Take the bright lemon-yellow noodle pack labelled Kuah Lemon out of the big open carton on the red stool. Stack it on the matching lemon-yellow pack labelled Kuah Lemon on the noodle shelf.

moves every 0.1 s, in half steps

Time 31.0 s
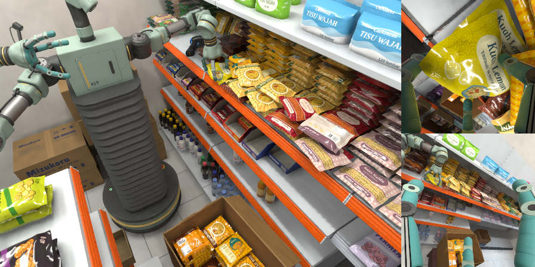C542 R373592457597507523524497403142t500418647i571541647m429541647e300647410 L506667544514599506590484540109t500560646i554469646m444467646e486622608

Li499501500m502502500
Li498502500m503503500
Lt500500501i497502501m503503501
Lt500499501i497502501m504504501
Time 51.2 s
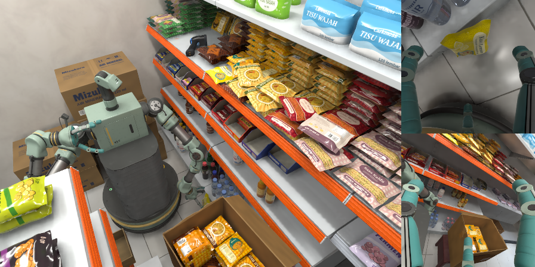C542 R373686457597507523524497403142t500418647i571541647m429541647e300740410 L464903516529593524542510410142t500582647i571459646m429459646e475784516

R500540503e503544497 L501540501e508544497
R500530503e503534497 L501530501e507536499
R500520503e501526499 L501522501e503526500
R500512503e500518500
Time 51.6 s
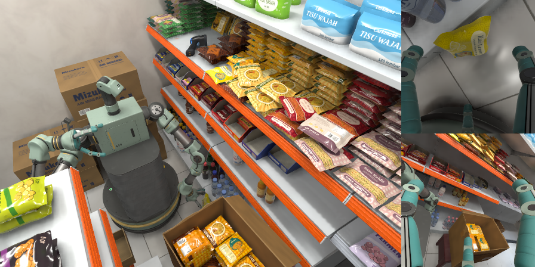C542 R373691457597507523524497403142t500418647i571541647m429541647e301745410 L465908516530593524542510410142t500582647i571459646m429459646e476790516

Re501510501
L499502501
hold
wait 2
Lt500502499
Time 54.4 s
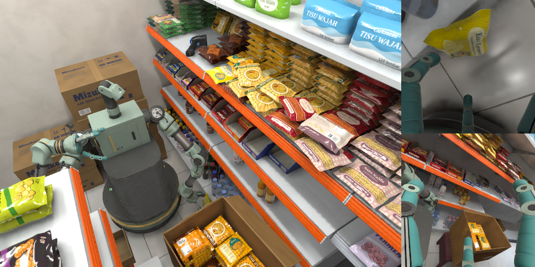C542 R373697457597507523524497403142t500418647i571541647m429541647e301751410 L465914516529593524542510410135t500612626i550471650m450471650e476796516

Li498501499m502501499
hold
Li498501499m501501499
Li498502499m502502499
Li497502499m503502499
L499504504499498499500
L499518516499494499500i497502499m503502499
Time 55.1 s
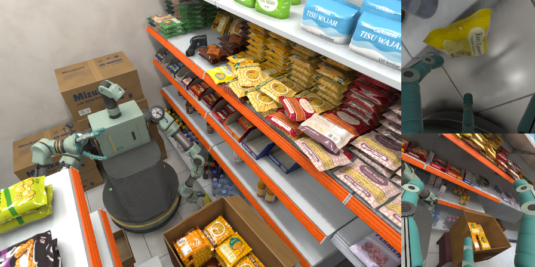C542 R373697457597507523524497403142t500418647i571541647m429541647e301752410 L464914516530593524542510410127t500612626i544474648m455474648e476796516

L498534527499490496500i497502499m503502499
L500548537499486496500
L500554542500486494500i497501499m503502499
L504558541500486494500i497501499
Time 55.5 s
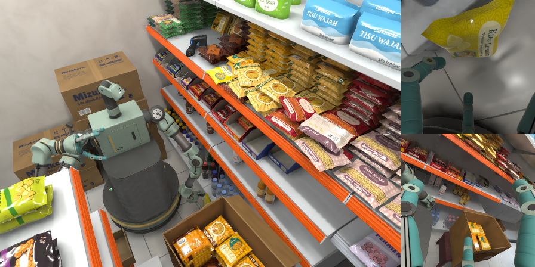C542 R373697457597507523524497403142t500418647i571541647m429541647e301752410 L464921522530592526548509413122t500612626i541476647m459476647e472802519

L508558540499488496500i497501499m503501499
L515560533
L521556530497494497500i499501500
L521550521
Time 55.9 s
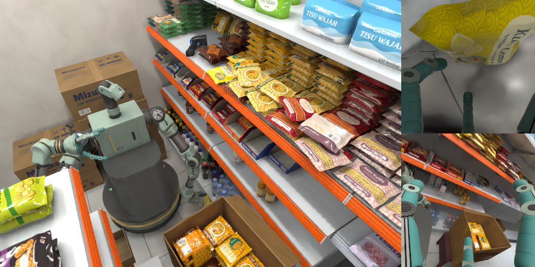C542 R373697457597507523524497403142t500418647i571541647m429541647e301752410 L467931527530591527553507415119t500612626i539477647m461477647e465809524

L518538516
hold
L507510504
L501502501500500500500
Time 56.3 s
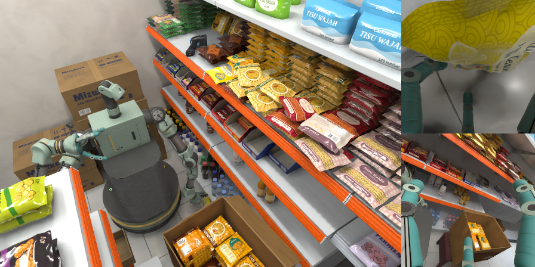C542 R373697457597507523524497403142t500418647i571541647m429541647e301752410 L469935529531591527553507416119t500612626i539477647m461477647e460813527

hold
hold
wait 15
L507500504501504501500
L514500506501506501500
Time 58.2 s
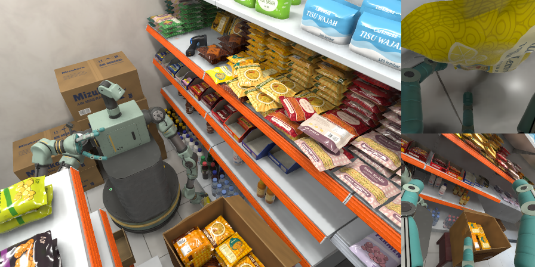C542 R373697457597507523524497403142t500418647i571541647m429541647e301752410 L469935529530591527552507415119t500612626i539477647m461477647e460813527

L516500507501506501500
hold
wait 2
Li501500500
Li502500500
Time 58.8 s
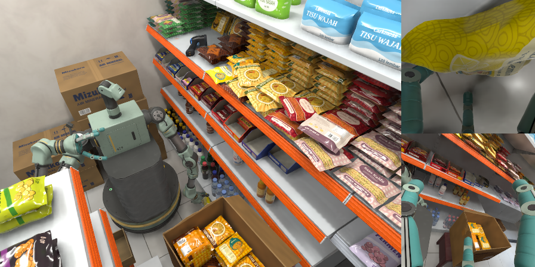C542 R373697457597507523524497403142t500418647i571541647m429541647e301752410 L471935530531591527551508414118t500612626i538478647m461477647e460813528

Lt500494506
Lt500493506i503500499
Lt500493506i504500499
Lt500493506
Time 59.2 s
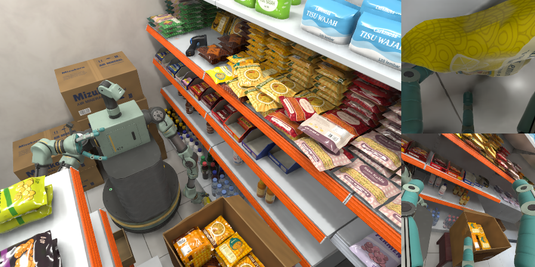C542 R373697457597507523524497403142t500418647i571541647m429541647e301752410 L471935530531591527551508414114t500605633i538478646m461477647e460813527

Lt500492505i505500500
Lt500492505
Lt500492505i503501501
Lt500492505
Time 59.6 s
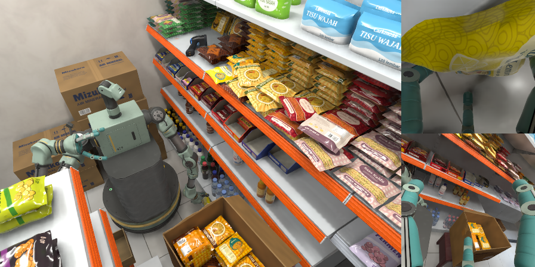C542 R373697457597507523524497403142t500418647i571541647m429541647e301752410 L471935530531591527551508414108t500596639i539478646m461477647e460813528

Lt500491505i502501501
Lt500491505
Lt500491504
Lt500490504i501501500
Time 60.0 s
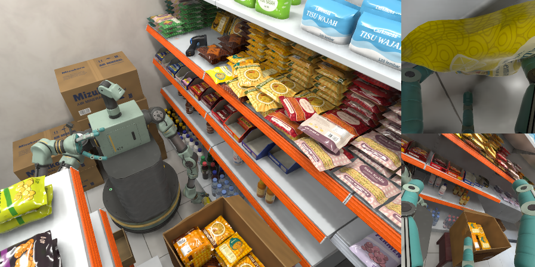C542 R373697457597507523524497403142t500418647i571541647m429541647e301752410 L471935530531591527551508414102t500587644i539478647m461477647e460813527

hold
Lt500493502i501501499
Lt500493502i502501499
Lt500493502
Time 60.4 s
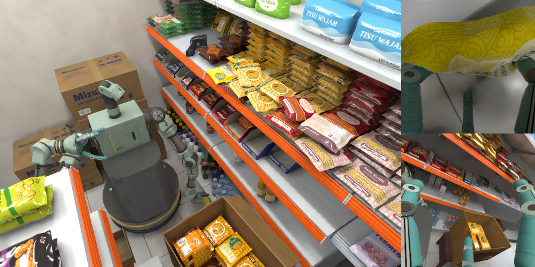C542 R373697457597507523524497403142t500418647i571541647m429541647e301752410 L471935529531591527551508414097t500580646i538478646m461477647e460813527

Lt500493502i503500499
Lt500493501i504500499
Li505500500
Lt500494501i505501501
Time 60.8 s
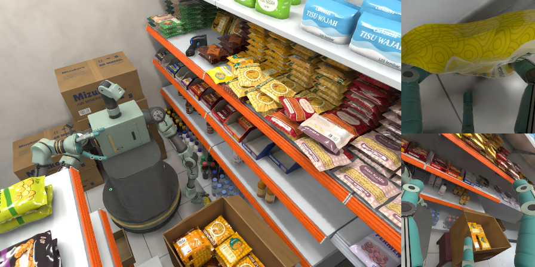C542 R373697457597507523524497403142t500418647i571541647m429541647e301752410 L471935529531591526551508414093t500574647i539477646m461477647e460813527

Lt500494501i504502501
Lt500493501i503503501
hold
Lt500494500i502502500
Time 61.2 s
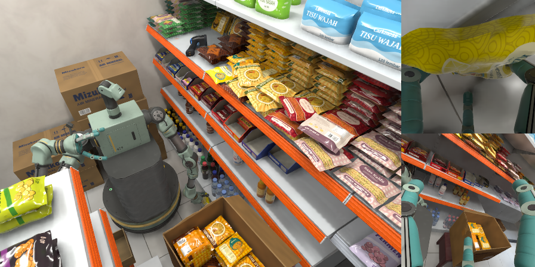C542 R373697457597507523524497403142t500418647i571541647m429541647e301752410 L471935530531591527551508414091t500569647i539478647m461477647e460813527

Lt500494500i501502500
L500498500499500501500t500494500
L493494496494500508500t500494500i500502499
L484490487489500514500t500494500i500501499
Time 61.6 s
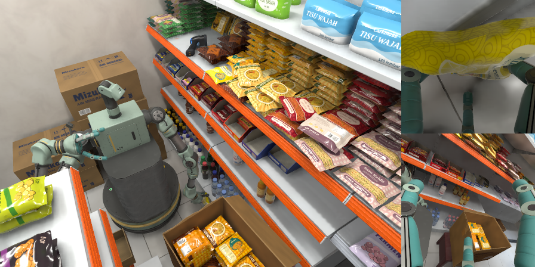C542 R373697457597507523524497403142t500418647i571541647m429541647e301752410 L470935529529592526551508414088t500564647i540478647m461477647e460813528

L476488482483500520500
L470488476480500523500i499500500
L468490470479500524500
L469492466479500524500e527484513
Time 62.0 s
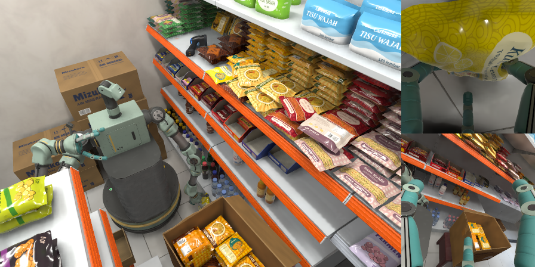C542 R373697457597507523524497403142t500418647i571541647m429541647e301752410 L466934525518597516550505413087t500562647i540476647m461477647e467809530

L468498462479498524500e516490507
L468502459480498523500
L468506456482498521500
L469510457483498520500
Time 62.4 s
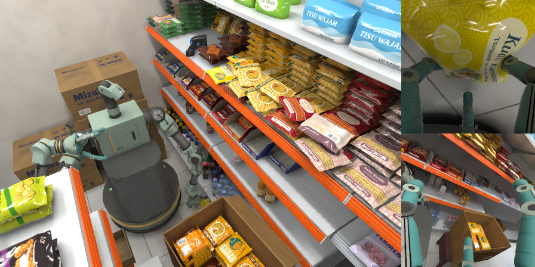C542 R373697457597507523524497403142t500418647i571541647m429541647e301752410 L460935518506600506550502414087t500561647i540476647m461477647e468808531

L470514456486496517500
L473518459489496514500
L476520459491496511500
L482520467494498508500
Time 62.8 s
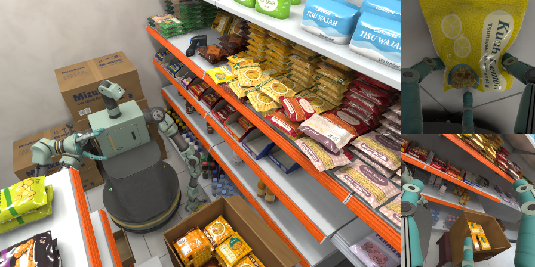C542 R373697457597507523524497403142t500418647i571541647m429541647e301752410 L456938512498600500552501415086t500561647i540476647m461477647e464811529

L487512476e469516491
L493506487e483510500
Le493504504
hold
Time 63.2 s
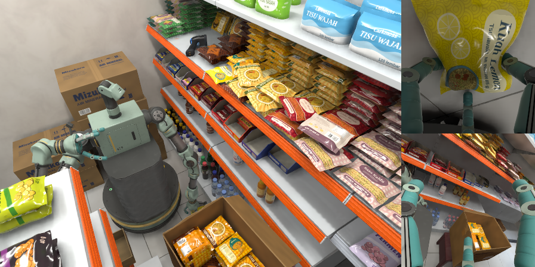C542 R373697457597507523524497403142t500418647i571541647m429541647e301752410 L455939510497600500552501415086t500561647i541476647m461477647e461812528

hold
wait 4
L499496499
hold
hold
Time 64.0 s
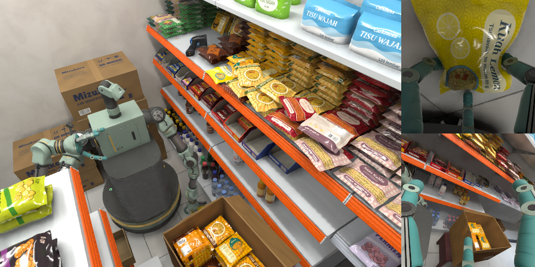C542 R373697457597507523524497403142t500418647i571541647m429541647e301752410 L455939510497600500552501415086t500561647i541476647m461477647e461812528

hold
L500498500t500504500i506497500m494497500
Lt500502500
Lt500509498i506497500m494497500
Lt500509498i506497500m494497500
